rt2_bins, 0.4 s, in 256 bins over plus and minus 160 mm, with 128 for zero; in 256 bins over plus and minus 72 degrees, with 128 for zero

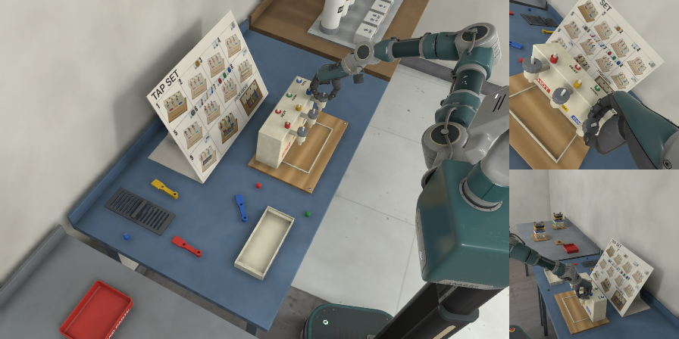R 289 -631 982, 0 1 -100, 99 -11 0, 25, tips 15 24 124, 24 64 125, 6 64 126, -10 41 58, -22 41 53. Base. Camera 469 510 2042, 1 -60 -80, -99 -11 7

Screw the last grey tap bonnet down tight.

0 128 127 129 128 128 106 227 128 128 128 128 128 128 128 128 128 128 128 127 128 129 126 128 128 128
